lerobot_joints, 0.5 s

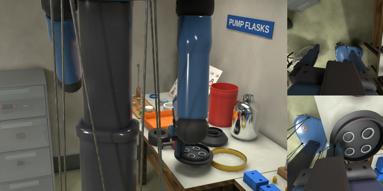R joints -9 -26 116 0 -90 -21, 268 -185 70, 0 -1 -100, 50 -86 0, 7. L joints 18 23 91 0 -114 -18, 537 369 227, 0 0 -100, 0 -100 0, 94. Torso joints 738. Base. Camera -929 -258 735, 93 18 -33, 19 -98 2
{"right_j1.pos": -9.4, "right_j2.pos": -26.1, "right_j3.pos": 115.8, "right_j4.pos": -0.3, "right_j5.pos": -89.8, "right_j6.pos": -20.7, "right_grip.pos": 7, "left_j1.pos": 18.5, "left_j2.pos": 23.3, "left_j3.pos": 90.7, "left_j4.pos": 0.0, "left_j5.pos": -114.0, "left_j6.pos": -18.5, "left_grip.pos": 100, "t1.pos": 737.7, "forward.pos": 0.0, "left.pos": 0.0, "turn_left.pos": 0.0}

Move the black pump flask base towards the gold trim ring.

{"right_j1.pos": -12.5, "right_j2.pos": -25.4, "right_j3.pos": 107.7, "right_j4.pos": -0.1, "right_j5.pos": -82.3, "right_j6.pos": -17.6, "right_grip.pos": 0, "left_j1.pos": 18.5, "left_j2.pos": 23.2, "left_j3.pos": 90.8, "left_j4.pos": 0.0, "left_j5.pos": -114.0, "left_j6.pos": -18.5, "left_grip.pos": 100, "t1.pos": 737.8, "forward.pos": 0.1, "left.pos": 0.1, "turn_left.pos": 0.0}
